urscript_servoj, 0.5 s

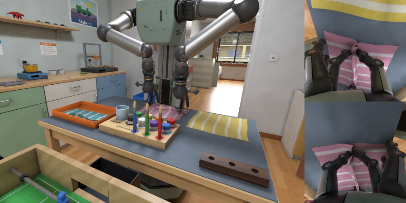R joints 68 -9 -113 91 -70 -18 1, 285 100 20, -8 -1 -100, -98 -16 8, 0, tips 0 -18 145, 23 78 145, 0 -1 145, -23 78 145. L joints 73 61 -124 122 -54 -24 -26, 259 293 21, -15 -2 -99, 97 17 -15, 0, tips 0 9 146, 23 -78 145, 0 -8 147, -23 -78 145. Torso joints 848. Base. Camera 1027 662 318, -77 -56 -29, -59 80 2
servoj([1.1852, -0.1494, -1.9735, 1.5810, -1.2252, -0.3088, 0.0107]) # right
rq_move(255) # right
set_thumb([0.000, -0.018, 0.145]) # right
set_index([0.023, 0.078, 0.145]) # right
set_middle([0.000, -0.001, 0.145]) # right
set_ring([-0.023, 0.078, 0.145]) # right
servoj([1.2759, 1.0631, -2.1622, 2.1331, -0.9444, -0.4146, -0.4525]) # left
rq_move(255) # left
set_thumb([0.000, 0.009, 0.146]) # left
set_index([0.023, -0.078, 0.145]) # left
set_middle([0.000, -0.008, 0.147]) # left
set_ring([-0.023, -0.078, 0.145]) # left
set_torso([0.848])
set_base([0.000, 0.000, 0.0000])

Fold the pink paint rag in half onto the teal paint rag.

servoj([1.2125, -0.1565, -1.9901, 1.6381, -1.2235, -0.3563, 0.0748]) # right
rq_move(148) # right
set_thumb([0.000, -0.035, 0.145]) # right
set_index([0.023, 0.102, 0.130]) # right
set_middle([0.000, 0.036, 0.146]) # right
set_ring([-0.023, 0.102, 0.129]) # right
servoj([1.2747, 1.0623, -2.1626, 2.1307, -0.9431, -0.4139, -0.4540]) # left
rq_move(254) # left
set_thumb([0.000, -0.009, 0.136]) # left
set_middle([0.000, 0.018, 0.133]) # left
set_base([0.000, 0.000, 0.0003])
